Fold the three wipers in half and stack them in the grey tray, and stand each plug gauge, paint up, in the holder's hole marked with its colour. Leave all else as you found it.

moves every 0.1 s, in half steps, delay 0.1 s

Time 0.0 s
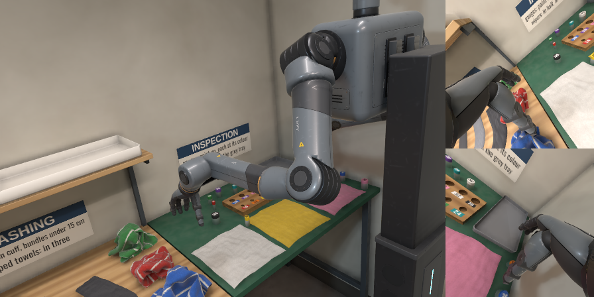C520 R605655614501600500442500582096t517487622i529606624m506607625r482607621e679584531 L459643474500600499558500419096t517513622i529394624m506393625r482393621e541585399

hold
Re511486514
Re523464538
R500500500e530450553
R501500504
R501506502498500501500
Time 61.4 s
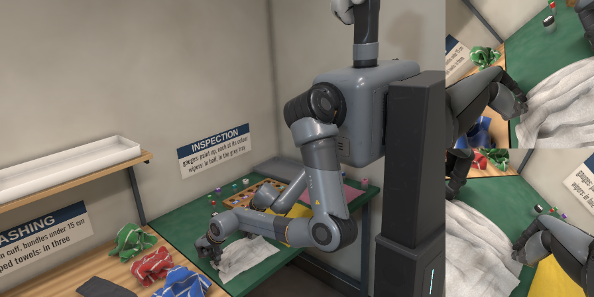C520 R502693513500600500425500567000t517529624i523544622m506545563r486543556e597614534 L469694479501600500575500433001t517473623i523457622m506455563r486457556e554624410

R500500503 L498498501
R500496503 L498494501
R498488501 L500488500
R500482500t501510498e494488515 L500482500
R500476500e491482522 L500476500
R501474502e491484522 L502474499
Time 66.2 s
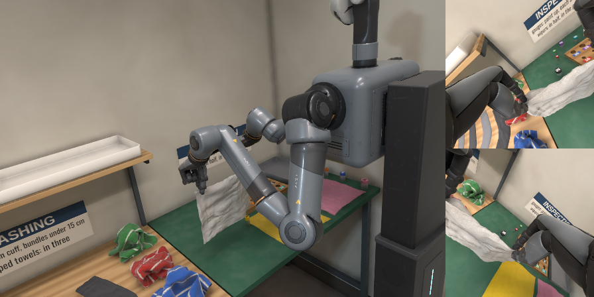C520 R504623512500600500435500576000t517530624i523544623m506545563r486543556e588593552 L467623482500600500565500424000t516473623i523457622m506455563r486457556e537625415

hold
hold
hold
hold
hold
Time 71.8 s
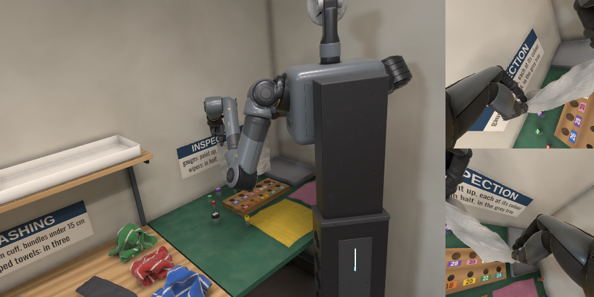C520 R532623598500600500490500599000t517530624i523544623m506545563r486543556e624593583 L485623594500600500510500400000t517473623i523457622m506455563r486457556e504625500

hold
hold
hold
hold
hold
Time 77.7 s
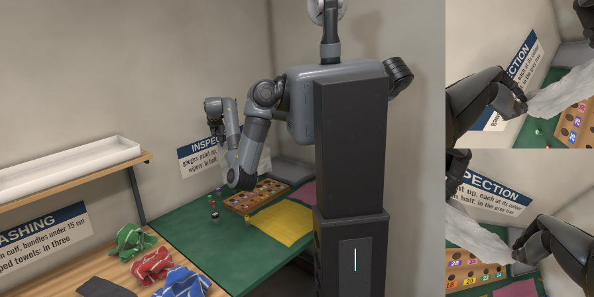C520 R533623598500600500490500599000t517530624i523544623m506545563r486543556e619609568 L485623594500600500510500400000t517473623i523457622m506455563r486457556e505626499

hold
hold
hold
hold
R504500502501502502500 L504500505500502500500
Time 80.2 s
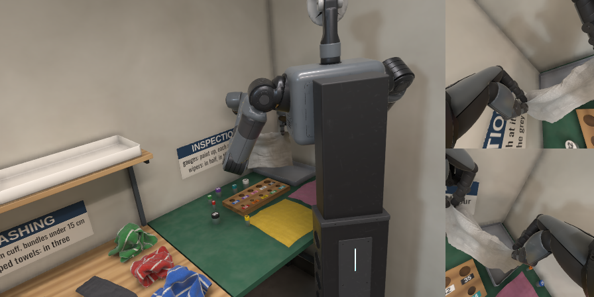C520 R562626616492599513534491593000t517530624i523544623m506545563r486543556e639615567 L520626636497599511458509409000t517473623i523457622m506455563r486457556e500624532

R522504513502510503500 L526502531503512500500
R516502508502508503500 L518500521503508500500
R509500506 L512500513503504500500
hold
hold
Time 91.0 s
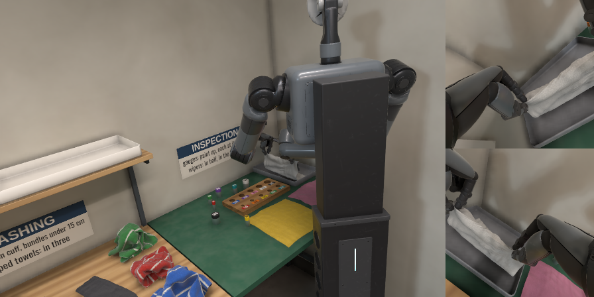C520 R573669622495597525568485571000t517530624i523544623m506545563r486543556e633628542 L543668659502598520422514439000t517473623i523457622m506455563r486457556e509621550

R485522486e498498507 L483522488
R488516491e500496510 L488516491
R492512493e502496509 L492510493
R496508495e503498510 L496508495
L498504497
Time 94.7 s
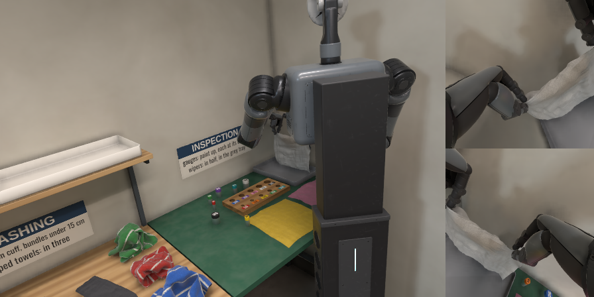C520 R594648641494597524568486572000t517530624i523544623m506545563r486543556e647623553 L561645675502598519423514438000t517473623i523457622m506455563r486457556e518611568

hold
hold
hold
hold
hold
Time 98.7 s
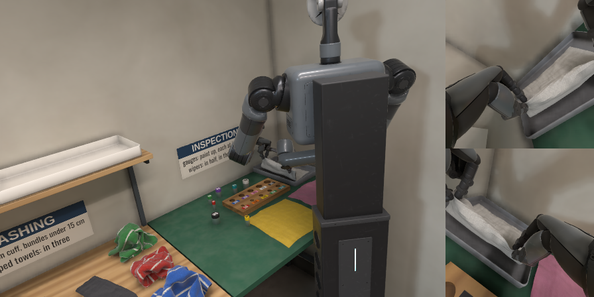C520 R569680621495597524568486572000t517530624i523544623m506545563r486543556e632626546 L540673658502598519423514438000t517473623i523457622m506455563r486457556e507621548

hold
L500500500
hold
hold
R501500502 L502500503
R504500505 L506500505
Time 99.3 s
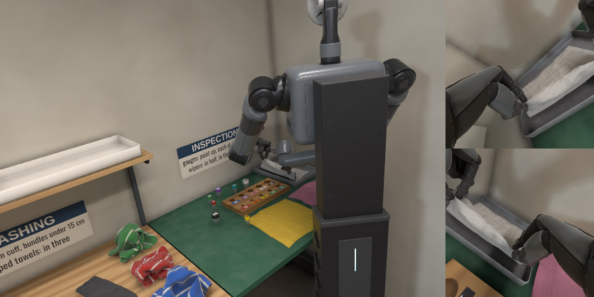C520 R569681620495597524568486572000t517530624i523544623m506545563r486543556e632626547 L539674657502598519423514438000t517473623i523457622m506455563r486457556e507621548

R508500507502502499500 L509500508502500499500
R510500510504502499500 L512500513
R514500515504500499500 L518502517502500496500
R515502516503500498500 L520504520502500496500
R515504516505500496500 L521506522505500496500
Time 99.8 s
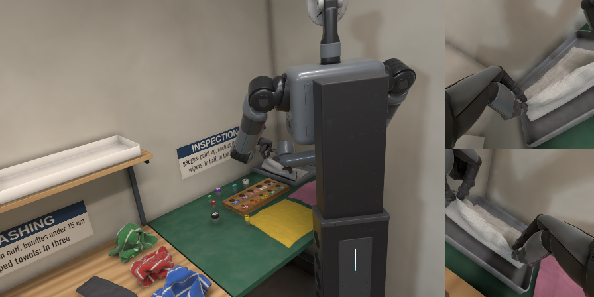C520 R572681623496596526568484571000t517530624i523544623m506545563r486543556e633625548 L543674661504598520423516438000t517473623i523457622m506455563r486457556e509620551

R516506518505500496500 L521508522505500496500
R515508516505500496500 L520512520504500495500
R514508515505500496500 L517514520
R512510513 L516518518503500498500
R511512514502500496500 L516518518505500496500
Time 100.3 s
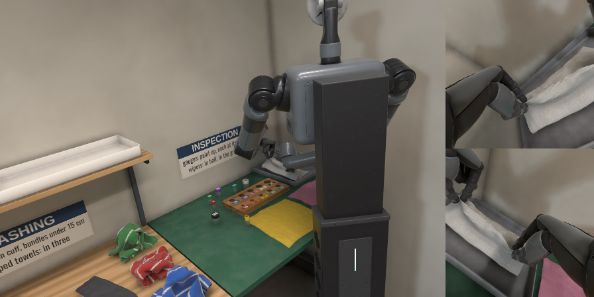C520 R575683628499595530568479571000t517530624i523544623m506545563r486543556e634625549 L548677667508597523423521439000t517473623i523457622m506455563r486457556e513619556

R510512513502500496500 L516520518
R508512511503500498500 L515522516502500496500
R509512508503500498500 L515524514
R508512507 L511524512503500498500
R505512506502500499500 L510520510
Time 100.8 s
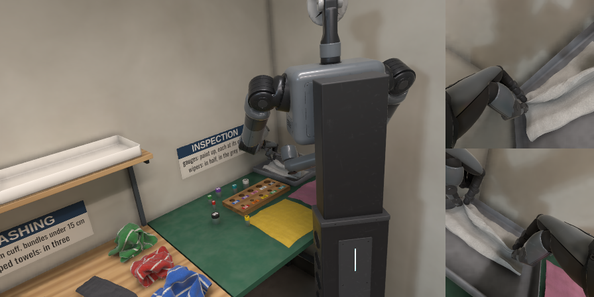C520 R578686631502595532567475570000t517530624i523544623m506545563r486543556e633624551 L552683671510596526424524440000t517473623i523457622m506455563r486457556e518616562

R504510505 L508518507
R502506503 L505512506
R503504500 L502508503
L504502502
L502502499
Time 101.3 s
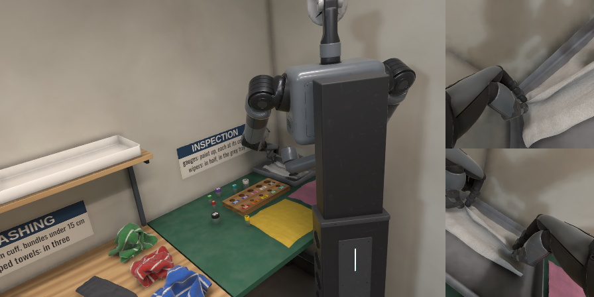C520 R579688632502595532567475570000t517530624i523544623m506545563r486543556e633624551 L554687673511596527424525440000t517473623i523457622m506455563r486457556e522614566

hold
R500500500
R500502500 L500502500
R502506503 L502508503
R505512506498500501500 L506514505498500501500
R506512505497500502500 L505516506497500502500
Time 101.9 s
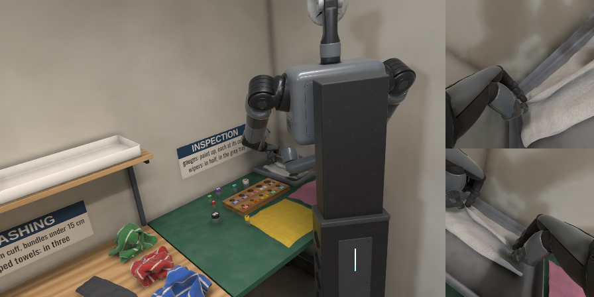C520 R579689632502595532567475570000t517530624i523544623m506545563r486543556e633624551 L554688673511596527424525440000t517473623i523457622m506455563r486457556e522613567

R505510504497500502500 L504512505497500502500i500503499
R505504504498500504500t500505499i500503501m500499503r500499502 L505506504498500504500t500498499i500496501m500501502r500501502
R506502505498500504500t500496499i501518503m500498507r500499505 L505502504498498504500t500501500i501483503m500500506r500501505
R510502507497500502500t500490500i502526503m500499507r500498509 L506498505498498504500t500503501i502476503m500502508r500500507
R512502509497500502500t500488500i502526501m500499508r500499508 L505500506496500505500t500504501i502478502m500501508r500500507
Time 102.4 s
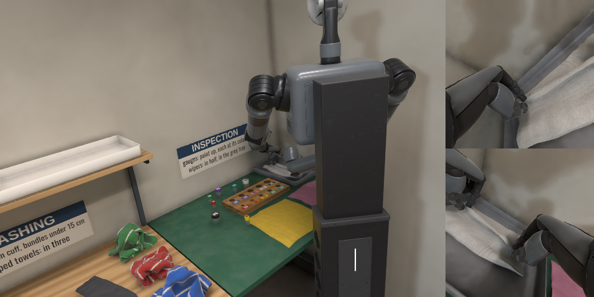C520 R580691633499595530568478571000t516531623i524548624m506544566r487542558e634624551 L556691674508597524424522439001t517472623i523453623m506456566r487458558e526610571

R510502507495500504500t500489500i501516499m500500506 L506502505m500500506r500501505
R509502506495500504500t500491500 L506500505498500504500r500502504
R510502507497500502500t499492500 L505500504495500504500t500501500r500501502
R510502507497500502500t499494500 L505498504495500504500
R508502507497500502500 L505500504498500504500
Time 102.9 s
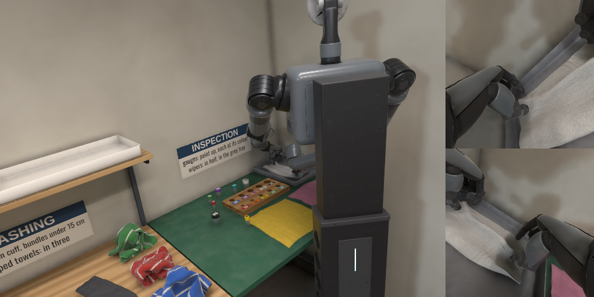C520 R583691636496596527568483571024t518518623i526573625m506543575r487541566e636624552 L557691675505598521423517438016t517476624i525431625m506456574r487460566e529607574

R505504504497500502500 L502502503498500504500
Rt499500500
Rt499502501 L501500502
R502502499t499503501
Rt499504501
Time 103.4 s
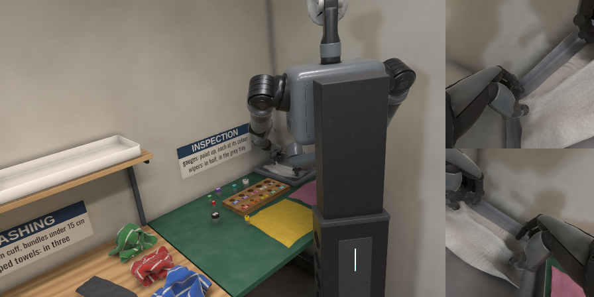C520 R584691636494597525568486572028t517515623i526574625m506543575r487541566e637624552 L558691676502598520423514438016t516476624i526431625m506456575r487460567e531604576

Rt499504500
Rt499504500 L500500500
hold
hold
R500498500 L500496500
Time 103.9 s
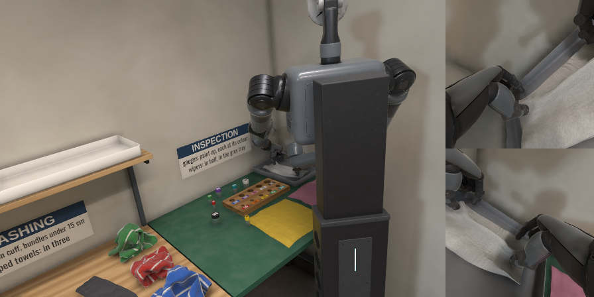C520 R584691636494597525568486572023t516519624i526574625m506543575r487541566e637624552 L558691676502598520423514438016t516476624i526431625m506456575r487460567e531604576

R501494502e508498507 L500490500
R503486500 L500484500
R503476500500498500500 L500478500
R502468499t501499500 L500468497498502501500
R500464497 L498462494
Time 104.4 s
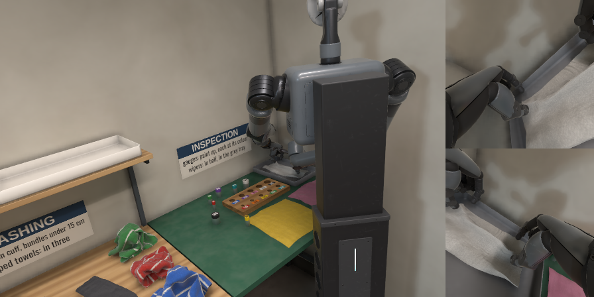C520 R585688637495597524568486572022t516520624i526574625m506543575r487541566e639624553 L558687676502598520423514438016t516476624i526431625m506456575r487460567e528608573

R498462494 L494462492500500500500
R497464492 L493466488
R497470492 L492470489
R497476492 L493476490
R496484495 L496484491
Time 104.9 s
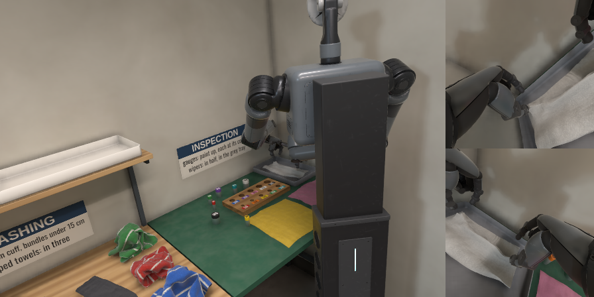C520 R584679635494597525568486572023t517520624i526574625m506543575r487541566e642624552 L556678674502598519422514438016t516476624i526431625m506456575r487460567e521613567

R498490497 L496490495
L498496497
R499498498
hold
hold
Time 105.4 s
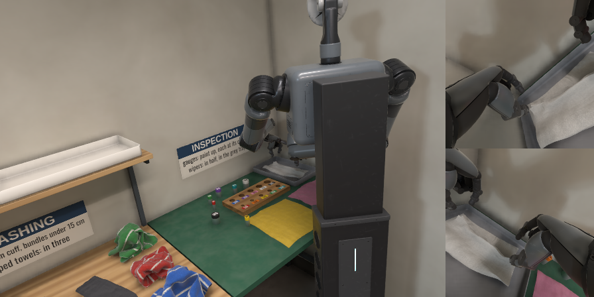C520 R584676634494597525568486572023t517520624i526574625m506543575r487541566e642625552 L555676672502598519422514438016t516476624i526431625m506456575r487460567e519614565

R499502498498500501500t500504500i500498501 L499500498
R498502497497502502500i500496501 L495502496498500501500
R496504495495502504500t500501499i500498500 L489504496
R494506492495502504500t500506499i500495499m500500499 L485506494498500504500
R493508490494502505500t500501500i500498500m500501500 L482510489498500504500
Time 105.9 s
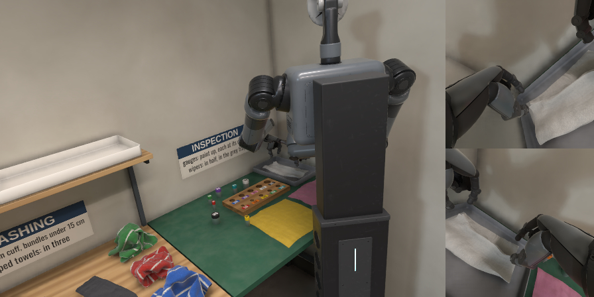C520 R583677633493597522569489572018t517522624i526571625m506543575r487541566e641625551 L554676672501598518422513438016t516476624i526431625m506456575r487460567e519615564

R490512490493504508500i500499500 L478512487498500504500
R489514488493504508500 L475516486496500505500
R489516488494502505500 L476518488
R488518491495502504500 L479520488497500502500
R488520491 L482520489
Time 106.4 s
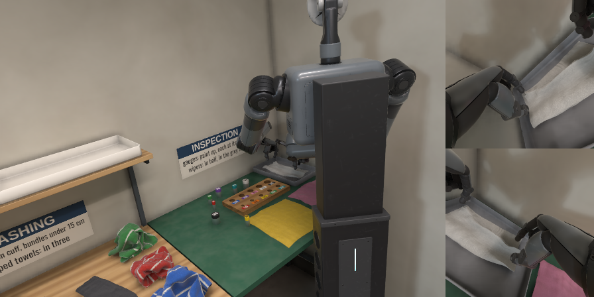C520 R580681630488598517571497570017t517524624i526569625m506544575r487541566e639625550 L547680668498599516422508438016t516476624i526431625m506456575r487460567e516616562

R488524491498500501500e494498502 L482522489
R487524492 L483524490
R488524494 L485526494
R489526496 L489526496
R494524499 L495524496
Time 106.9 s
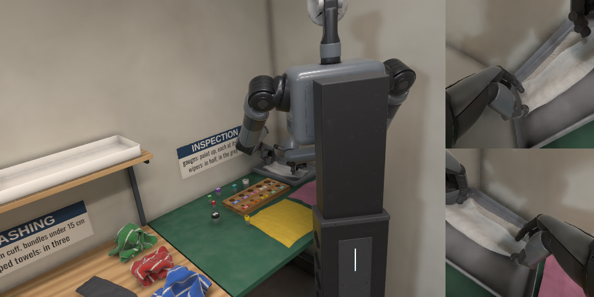C520 R577687628487598516571498570017t517524624i526569625m506544575r487541566e636625550 L543687666497599515422507438016t516476624i526431625m506456575r487460567e515616561

R497520500 L499520498
R500514500 L500514500
R502510499 L500510500
hold
hold
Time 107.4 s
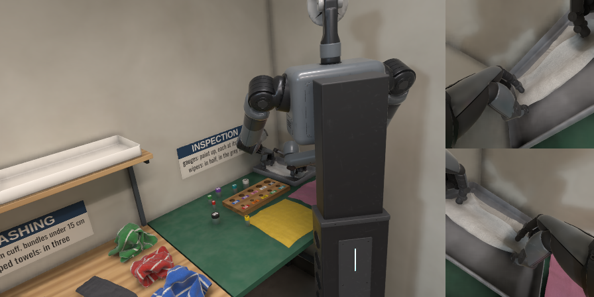C520 R576692628487598516571498570017t517524624i526569625m506544575r487541566e634625550 L542691666497599515422507438016t516476624i526431625m506456575r487460567e516616562

R500500500
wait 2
L500502500
R500500500
R500502500 L500502500
hold
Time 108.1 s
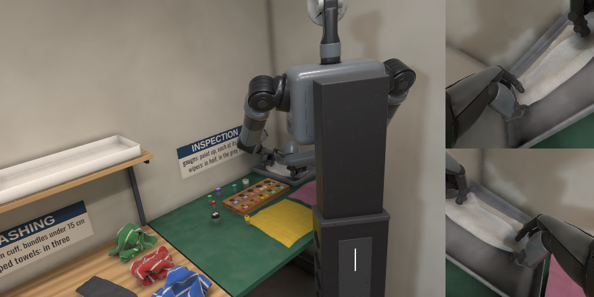C520 R576692628487598516571498570017t517524624i526569625m506544575r487541566e634625550 L542691666497599515422507438016t516476624i526431625m506456575r487460567e517616562

R500502500 L500502500
hold
R500502500 L500502500
L500502500
hold
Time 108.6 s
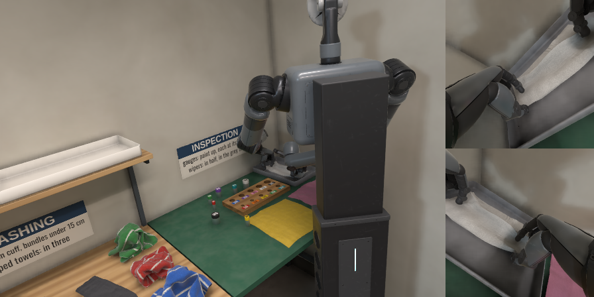C520 R576692628487598516571498570017t517524624i526569625m506544575r487541566e634625550 L542692666497599515422507438016t516476624i526431625m506456575r487460567e517615563

hold
L501502502500500503500
R500502500498500501500 L501502502498500504500
L500504500498500504500
L500502500
L500502500498500501500
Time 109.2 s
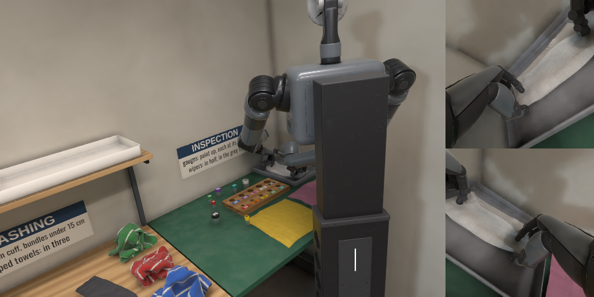C520 R576692628487598515571499570017t517524624i526569625m506544575r487541566e634625550 L542692666495599514422505438016t516476624i525431625m506456575r487460567e518615563

Lt501500500
R500502500t500505500i500495500 Lt501495500i500504500
Lt500495500
Rt500505500 Lt500495500i500504500
Rt500505500i500495500 L500504500t500496500i500504500
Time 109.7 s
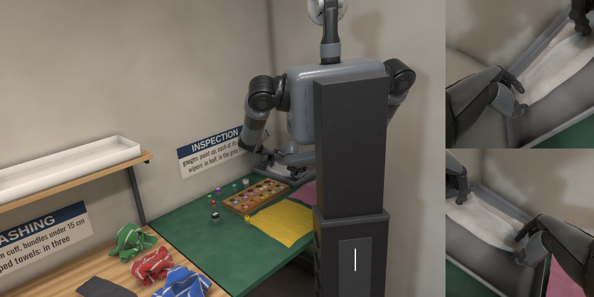C520 R576692628487598515571499570012t517527624i525566625m506544575r487541566e634625550 L543692666495599514422504438012t517473624i525434625m506456575r487460567e518615564

Rt500505500i500495500 Lt500496500i500504500
Rt500505500i500495500 Lt500496500i500505500
Rt500505500i500494500 L497504500t500496500i500505500
Rt500505500i500493500 L497502500t500495500i500505500
Rt499506499i499492499 Lt500495500i500506500
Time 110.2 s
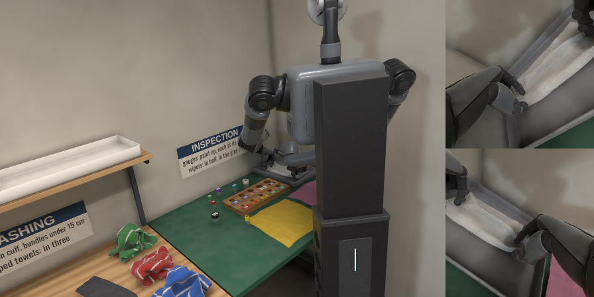C520 R576692628487598515571499570004t517533624i525562626m506544575r487541566e634625550 L543692666495599514422505438005t517469624i525438625m506456575r487460567e518615564

Rt500507499i499491499 L497504500t500494500i500506500
Rt500507499i499491498 Lt500494500i499507500
Rt500503499i499494499 Lt500494499i499508499
R501502502t501507498i500492497m500499499 Lt500494499i499508498
Rt501511497i499489496m500500497r500500497 Lt500495500i499508498
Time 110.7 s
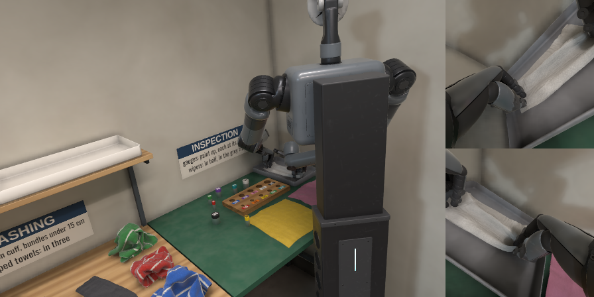C520 R576692628487598515571499570000t516536624i524555626m506544575r487541566e634625550 L543692666495599514422505438000t517461624i524446626m506456575r487460567e518615564

L500502500
R500502500m500500497r500500497 Lt500495500
Rm500500497r500500497 Lt501495498i500503499
Rm500500497 Lt502490497i500508497m500500498r500500498
Rm500500497r500500497 L498502501t502490496i499510496m500500497r500500497
